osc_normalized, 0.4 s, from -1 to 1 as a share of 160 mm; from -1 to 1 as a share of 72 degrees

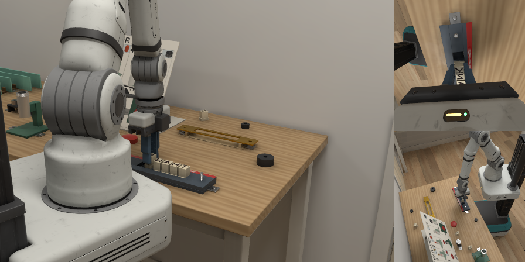R 348 183 45, 0 0 -100, 97 26 0, 21. Base. Camera -341 -649 513, 67 66 -35, 70 -71 2

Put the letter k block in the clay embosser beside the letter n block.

[0.001, -0.002, -0.051, 0.000, 0.000, 0.000, 1.00, 0.000, 0.000, 0.000]
